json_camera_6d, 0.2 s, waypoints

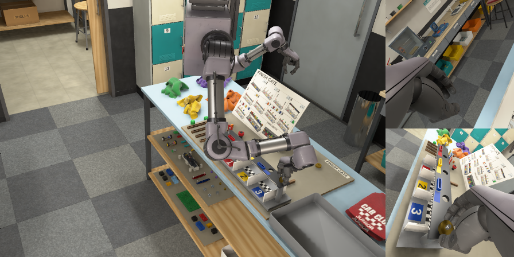R 374 206 1558, -4 83 56, -11 -56 82, 25, tips 15 26 125, 22 66 125, 5 65 125, -11 40 66, -27 38 60. L 522 -307 2036, -4 82 57, -100 -4 -2, 17, tips 15 -31 124, 22 -62 126, 5 -63 125, -11 -40 66, -27 -38 59. Base. Camera 1203, 4 -82 -57
{"right": {"position": [0.374, 0.206, 1.558], "rotation": [-0.993, 0.024, -0.115, -0.109, -0.563, 0.819], "gripper": 0.025, "thumb": [0.015, 0.026, 0.125], "index": [0.022, 0.066, 0.125], "middle": [0.005, 0.065, 0.125], "ring": [-0.011, 0.040, 0.066], "little": [-0.027, 0.038, 0.060]}, "left": {"position": [0.522, -0.307, 2.036], "rotation": [-0.007, 0.567, -0.824, -0.999, -0.039, -0.018], "gripper": 0.017, "thumb": [0.015, -0.031, 0.124], "index": [0.022, -0.062, 0.126], "middle": [0.005, -0.063, 0.125], "ring": [-0.011, -0.040, 0.066], "little": [-0.027, -0.038, 0.059]}, "base": [0.000, 0.000, 0.000]}

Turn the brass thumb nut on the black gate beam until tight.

{"right": {"position": [0.372, 0.206, 1.557], "rotation": [-0.943, -0.223, 0.247, 0.329, -0.519, 0.789], "gripper": 0.006, "thumb": [0.018, 0.053, 0.116], "index": [0.021, 0.056, 0.122], "middle": [0.005, 0.054, 0.120], "ring": [-0.011, 0.040, 0.063], "little": [-0.027, 0.038, 0.058]}, "left": {"position": [0.522, -0.306, 2.036], "rotation": [-0.010, 0.566, -0.824, -0.999, -0.043, -0.017], "gripper": 0.018, "thumb": [0.015, -0.031, 0.124], "index": [0.022, -0.063, 0.126], "middle": [0.005, -0.063, 0.126], "ring": [-0.011, -0.040, 0.066], "little": [-0.027, -0.038, 0.059]}, "base": [-0.001, 0.000, 0.000]}
